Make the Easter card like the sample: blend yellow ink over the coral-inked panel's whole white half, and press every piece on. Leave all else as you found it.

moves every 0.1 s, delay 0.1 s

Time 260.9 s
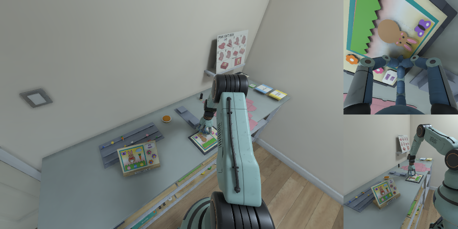C543 R561686398500600499446501584005t500489633i509505633m491505633e550559341

Rt500505500i496498500m505498500
Rt500505500i496498500
R500502500t500502498i497498498m503498497
R501505499t500503497i495497496m505497496
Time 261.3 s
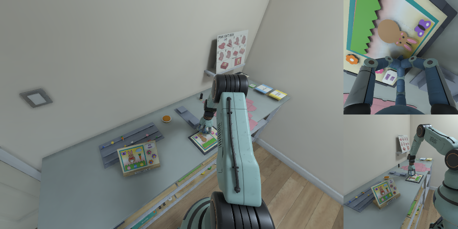C543 R561686398500600499446501584000t500493634i507504634m494504635e550560341

R501506498t500504497
R501506498t500504498i495497497
R501507498t500508495i490494493m511493492
Rt500512491i484491487m517489486
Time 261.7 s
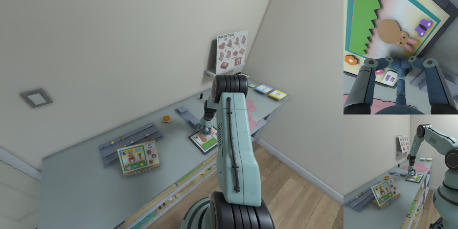C543 R561687398501600500446500584000t500493633i506504632m494505633e550560341

Rt500514489i482489484m519488483
Rt500514490
hold
R500503499m518489484
R500497499
R500495499
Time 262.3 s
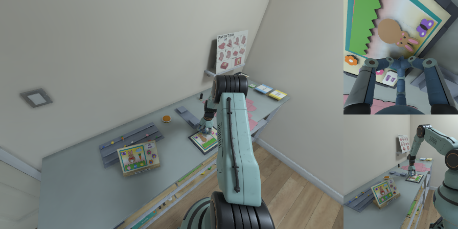C543 R561687397500600500446501584000t500494632i506503632m495504632e550560341

R500496500
hold
hold
R500498500t500513490
R498495500t500507493i488494490m511493489
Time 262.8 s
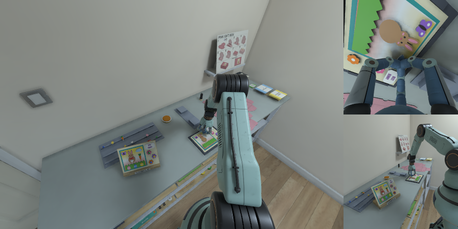C543 R561686397500600499446501584000t500494632i506502632m495504632e550559340

R493488499500501500500t500496499i501501497m499500497
R484483498500503500500t500488501i509506500m489505500
R466487496500506500500t500488502i511507501m488506501
R450495493500509500500t500491501
